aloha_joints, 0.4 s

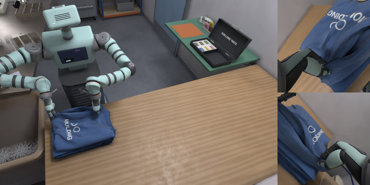R joints 94 76 -86 136 64 -85 119, 496 -185 101, 15 0 -99, 99 0 15, 2, tips 13 29 105, 18 43 106, 4 44 107. L joints 82 39 -53 96 104 -119 102, 534 61 97, -35 3 -94, -93 8 35, 4, tips 13 -27 106, 18 -43 106, 4 -43 106. Torso joints 175. Base. Camera 1201 66 985, -61 25 -75, 35 94 3
[1.425, 0.679, -0.927, 1.681, 1.810, -2.072, 1.787, 0.05, 0.013, -0.027, 0.106, 0.018, -0.043, 0.106, 0.004, -0.043, 0.106, 1.636, 1.331, -1.508, 2.366, 1.115, -1.477, 2.076, 0.02, 0.013, 0.029, 0.105, 0.018, 0.043, 0.106, 0.004, 0.044, 0.107, 0.175, 0.000, 0.000, 0.000]

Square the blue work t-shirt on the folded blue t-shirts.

[1.431, 0.705, -0.923, 1.764, 1.776, -2.082, 1.846, 0.00, 0.018, -0.069, 0.082, 0.015, -0.016, 0.090, 0.005, -0.029, 0.097, 1.671, 1.342, -1.493, 2.355, 1.182, -1.475, 2.040, 0.00, 0.018, 0.068, 0.082, 0.015, 0.016, 0.090, 0.004, 0.029, 0.097, 0.174, 0.000, 0.000, 0.000]
